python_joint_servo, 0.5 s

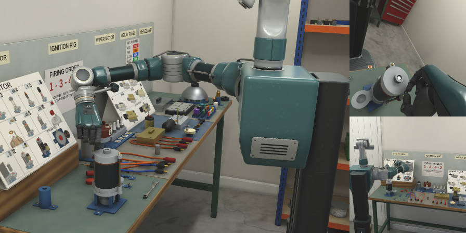R joints 90 43 -96 75 129 -84 -91, 541 -152 190, -1 0 -100, -48 88 0, 0, tips 17 35 106, 19 55 108, 7 45 62, -10 42 56, -22 42 51. Torso joints 782. Base. Camera 158 1017 656, 11 -95 -28, -99 -13 4
arm.servo_j([1.573, 0.755, -1.683, 1.313, 2.250, -1.458, -1.592])
arm.gripper.move(0.000)
arm.move_thumb(0.017, 0.035, 0.106)
arm.move_index(0.019, 0.055, 0.108)
arm.move_middle(0.007, 0.045, 0.062)
arm.move_ring(-0.010, 0.042, 0.056)
arm.move_little(-0.022, 0.042, 0.051)
torso.move(0.782)
base.move(0.000, 0.000, 0.000)

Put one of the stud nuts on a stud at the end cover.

arm.servo_j([1.560, 0.662, -1.671, 1.200, 2.227, -1.618, -1.803])
arm.move_thumb(0.018, 0.040, 0.104)
arm.move_index(0.019, 0.050, 0.106)
arm.move_middle(0.007, 0.044, 0.063)
arm.move_ring(-0.010, 0.043, 0.056)
arm.move_little(-0.021, 0.041, 0.051)
